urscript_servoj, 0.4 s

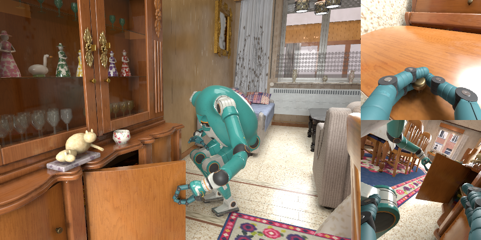R joints -18 10 -16 134 92 -54 -44, 196 1 145, 38 92 -8, 85 -31 44, 126, tips 0 -75 146, 12 74 147, -12 74 147. L joints 35 48 37 63 97 -64 110, 569 569 74, 78 -38 -50, 50 -11 86, 0, tips 0 12 143, 12 4 142, -12 -10 145. Torso joints 147. Camera 917 1566 652, -34 -92 -18, -94 35 0
servoj([-0.3213, 0.1667, -0.2783, 2.3344, 1.6022, -0.9407, -0.7601]) # right
rq_move(0) # right
set_thumb([0.000, -0.075, 0.146]) # right
set_index([0.012, 0.074, 0.147]) # right
set_middle([-0.012, 0.074, 0.147]) # right
servoj([0.6166, 0.8393, 0.6486, 1.1050, 1.6848, -1.1092, 1.9257]) # left
rq_move(255) # left
set_thumb([0.000, 0.012, 0.143]) # left
set_index([0.012, 0.004, 0.142]) # left
set_middle([-0.012, -0.010, 0.145]) # left
set_torso([0.147])

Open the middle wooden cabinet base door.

servoj([-0.3224, 0.1667, -0.2784, 2.3343, 1.6034, -0.9411, -0.7624]) # right
servoj([0.7620, 0.9952, 0.6135, 0.7601, 1.6728, -1.2111, 1.7613]) # left
set_thumb([0.000, -0.009, 0.131]) # left
set_index([0.012, 0.013, 0.136]) # left
set_middle([-0.012, 0.012, 0.135]) # left
